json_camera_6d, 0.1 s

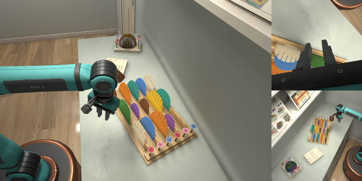R -134 104 706, -15 66 73, -91 -38 16, 24. Base. Camera 792, 2 -70 -71
{"arm": {"position": [-0.134, 0.104, 0.706], "rotation": [-0.384, 0.645, -0.661, -0.912, -0.378, 0.161], "gripper": 0.024}, "base": [0.000, 0.000, 0.000]}

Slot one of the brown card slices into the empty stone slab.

{"arm": {"position": [-0.127, 0.065, 0.763], "rotation": [-0.175, 0.697, -0.695, -0.967, -0.255, -0.013], "gripper": 0.024}, "base": [0.000, 0.000, 0.000]}
